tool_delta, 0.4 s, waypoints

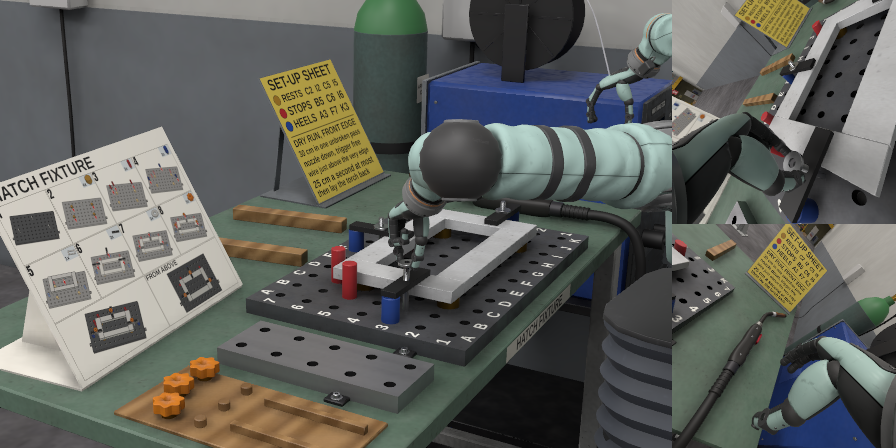R 544 437 1968, 0 100 0, -74 0 67, 64, tips 13 1 104, 18 78 105, 3 77 105. L 109 540 1453, 0 100 0, 55 0 -83, 13, tips 13 -20 104, 13 -55 105, 5 -37 53. Base. Camera 623, 0 32 95, 100 0 0

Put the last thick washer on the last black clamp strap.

R500500500500500500500t500499500i500500500 L498500505500500500487t501490498i502510497m500500500 B500500500
